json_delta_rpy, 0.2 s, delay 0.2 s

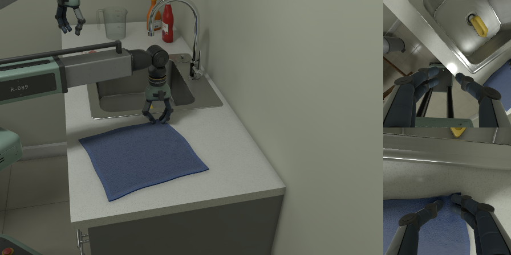R 575 -480 929, 1 -1 -100, 79 -61 1, 14, tips 0 -16 145, 12 16 147, -12 15 147. L 590 -99 1176, 0 0 -100, 0 -100 0, 31, tips 0 24 146, 12 -24 147, -12 -24 147. Camera -466 -1162 1717, 74 39 -55, 49 -87 5

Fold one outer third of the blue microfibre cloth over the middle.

{"right": {"position": {"x": -2.1, "y": 0.9, "z": 0.1}, "grip": 0.00, "thumb": {"thumb_x": 0.0, "thumb_y": 2.7, "thumb_z": 0.0}, "index": {"index_x": 0.0, "index_y": -2.7, "index_z": 0.0}, "middle": {"middle_x": 0.0, "middle_y": -2.7, "middle_z": 0.0}}}
